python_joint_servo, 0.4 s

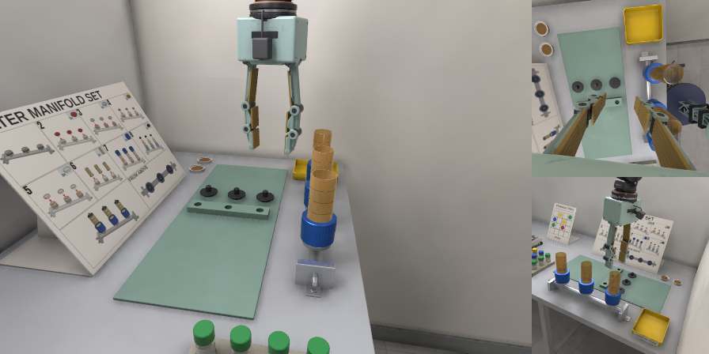R joints 31 37 106 1 38 73, 662 -378 175, -1 2 -100, -97 26 2, 72. Torso joints 147. Camera 582 267 389, 13 -90 -43, -99 -15 2
arm.servo_j([0.542, 0.649, 1.858, 0.013, 0.655, 1.277])
arm.gripper.move(0.072)
torso.move(0.147)

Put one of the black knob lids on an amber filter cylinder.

arm.servo_j([0.557, 0.769, 1.834, 0.001, 0.541, 1.035])
